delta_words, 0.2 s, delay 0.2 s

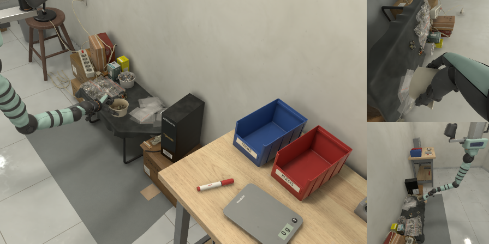R -306 1515 1626, 79 59 20, -24 0 97, 83, tips 15 0 126, 25 96 127, 5 100 126, -12 43 56, -28 40 51. Base. Camera 1649, 4 70 71, 100 -6 0

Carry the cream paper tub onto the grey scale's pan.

R right 38 up 78 near 49 tipaway 1 cw 6 close 15t500523501i500492501m500486500r500500500l500500500 B500500500
